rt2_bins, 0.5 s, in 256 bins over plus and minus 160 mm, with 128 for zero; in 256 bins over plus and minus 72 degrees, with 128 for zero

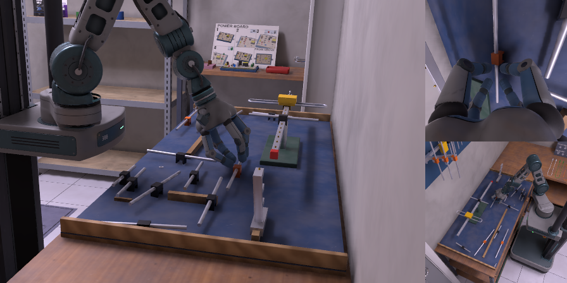R 529 0 51, 50 0 -86, -61 71 -35, 30, tips 0 -25 157, 24 0 157, 0 24 157, -24 0 157. Base. Camera 714 -1145 445, -20 93 -29, 97 22 3

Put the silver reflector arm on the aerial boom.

0 134 82 158 155 135 80 182 128 128 128 128 128 128 128 128 128 128 128 128 128 128 128
